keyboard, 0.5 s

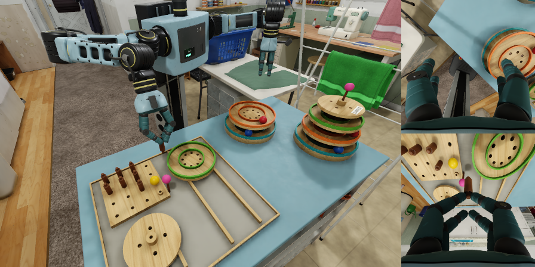R -124 351 415, 19 91 -36, 88 1 47, 6, tips 19 -11 131, 19 12 131, -19 8 130, -19 -8 130. L 287 331 880, 0 100 0, -23 0 -97, 112, tips 19 66 131, 19 -66 131, -19 -66 131, -19 66 131. Base. Camera 555, -2 63 77, 100 3 0

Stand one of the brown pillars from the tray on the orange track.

R> d94 f4 w79 q16 x6 index 0 -2 -1 middle 0 0 1 ring 0 0 1
